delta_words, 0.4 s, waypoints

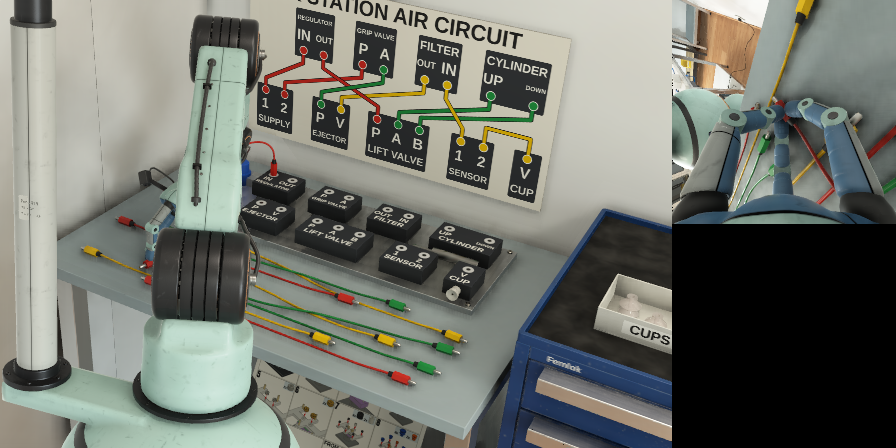R -273 920 1481, -45 69 -56, 44 72 54, 5, tips 0 -8 143, 11 3 144, -12 3 144. Base. Camera 934, 3 49 87, 100 -6 0

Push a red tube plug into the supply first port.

R up 4 open 7t500516490i474488480m526489481 B500500500
